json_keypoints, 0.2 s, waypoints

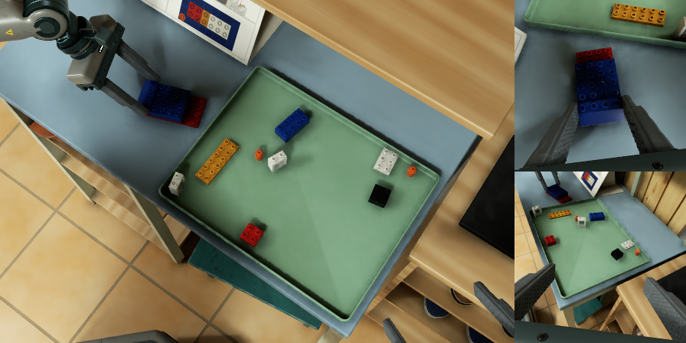R 528 -355 244, 41 64 -65, 84 -54 0, 128. L 616 285 36, 18 -47 -86, -93 -36 0, 62. Camera 293 -239 1140, 27 22 -94, 59 -81 -2
{"right": {"points": [479.3, -432.1, 321.6, 466.2, -315.1, 244.2, 590.8, -394.9, 243.8]}, "left": {"points": [593.9, 341.1, 140.2, 577.3, 270.3, 36.2, 654.4, 299.6, 36.6]}}

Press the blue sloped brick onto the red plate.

{"right": {"points": [479.4, -432.0, 321.6, 466.3, -314.9, 244.1, 590.9, -394.7, 243.7]}, "left": {"points": [593.6, 341.5, 136.3, 581.6, 272.5, 32.4, 649.5, 298.3, 32.7]}}
